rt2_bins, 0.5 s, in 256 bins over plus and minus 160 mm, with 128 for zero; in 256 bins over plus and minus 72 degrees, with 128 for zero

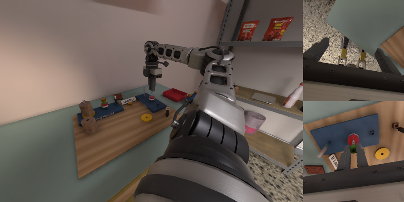R 312 -579 118, 0 0 -100, -88 48 0, 14. L 429 91 287, 0 0 -100, 0 -100 0, 110. Base. Head -65 30. Camera 79 -82 347, 37 -78 -50, -90 -43 0

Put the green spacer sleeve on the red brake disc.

0 128 128 124 128 128 128 238 128 128 128 128 128 128 0 128 128 128 128 128
